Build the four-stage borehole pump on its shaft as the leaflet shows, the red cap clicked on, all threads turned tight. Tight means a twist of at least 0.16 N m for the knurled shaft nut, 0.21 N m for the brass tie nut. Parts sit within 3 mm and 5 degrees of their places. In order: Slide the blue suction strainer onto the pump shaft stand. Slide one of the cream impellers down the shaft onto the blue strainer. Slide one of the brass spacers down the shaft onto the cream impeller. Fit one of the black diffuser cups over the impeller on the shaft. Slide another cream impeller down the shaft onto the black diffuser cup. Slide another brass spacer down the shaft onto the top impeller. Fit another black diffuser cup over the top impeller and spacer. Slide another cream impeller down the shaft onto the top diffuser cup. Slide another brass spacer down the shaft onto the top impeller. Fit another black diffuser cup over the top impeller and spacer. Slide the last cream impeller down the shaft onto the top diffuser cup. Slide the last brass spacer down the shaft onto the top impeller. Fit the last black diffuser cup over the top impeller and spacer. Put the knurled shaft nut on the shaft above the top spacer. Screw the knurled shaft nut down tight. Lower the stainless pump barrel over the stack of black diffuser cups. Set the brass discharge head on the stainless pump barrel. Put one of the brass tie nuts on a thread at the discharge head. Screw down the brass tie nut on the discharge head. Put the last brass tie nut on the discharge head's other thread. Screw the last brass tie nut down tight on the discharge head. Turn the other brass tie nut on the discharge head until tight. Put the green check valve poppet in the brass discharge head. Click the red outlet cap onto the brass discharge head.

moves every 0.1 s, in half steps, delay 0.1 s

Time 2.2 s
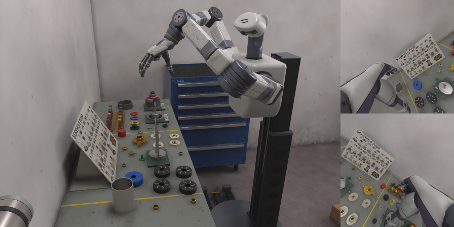C522 R485587637500600500401500487072t515488623i515605624m506544575r490540566l479539560e564532704 L488570531500600500599500513096t515512623i521394624m504394625r487393622l472396602e555561474

R500454500e500456500 L500454500e500456500
R500456500e500456500 L500456500e500456500
R500458500e500456500 L500458500e501456498
R500458500e500456500 L500458500e500456500
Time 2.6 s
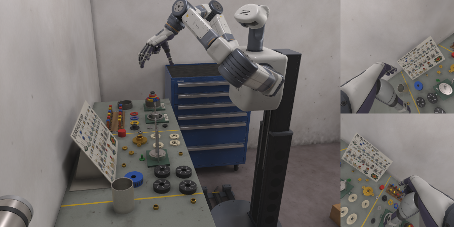C522 R485578637500600500401500487072t515488623i515605624m506544575r490540566l479539560e564523704 L488561531500600500599500513096t515512623i521394624m504394625r487393622l472396602e555552474

R500458500e500456500 L500458500e500456500
R500458500e500458500 L500458500e500458500
R500458500e500458500 L500458500e500458500
R500456500e500458500 L500456500e500458500
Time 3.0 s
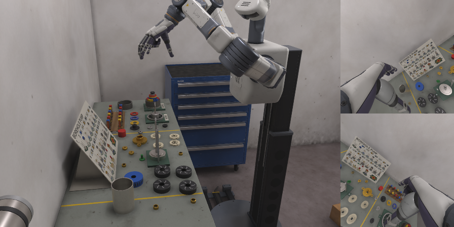C522 R485569637500600500401500487072t515488623i515605624m506544575r490540566l479539560e564514704 L488552531500600500599500513096t515512623i521394624m504394625r487393622l472396602e555543474

R500458500e500456500 L500456500e500458500
R500456500e500456500 L500456500e500456500
R500456500e500456500 L500456500e500456500
R500458500e500458500 L500458500e500458500
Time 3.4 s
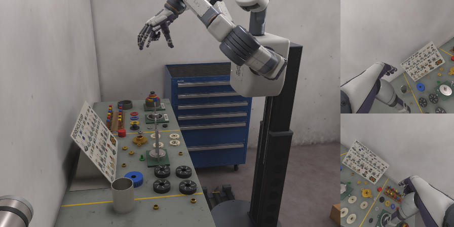C522 R485560637500600500401500487072t515488623i515605624m506544575r490540566l479539560e564505704 L488543531500600500599500513096t515512623i521394624m504394625r487393622l472396602e555534474

R500460500e500458500 L500460500e500458500
R500458500e500458500 L500460500e500458500
R500456500e500456500 L500456500e500456500
R500456500e500456500 L500456500e500456500
